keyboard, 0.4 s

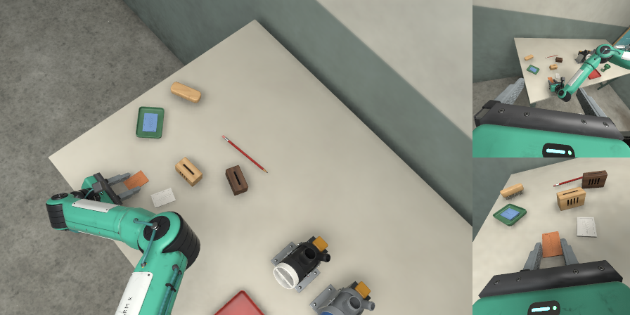R -201 1237 437, 67 50 55, 63 1 -78, 39. L -525 805 439, 84 52 16, 24 -9 -97, 110. Camera 2052, 7 92 39, 100 -8 0

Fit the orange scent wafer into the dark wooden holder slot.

R> d1 r23 k1 x11
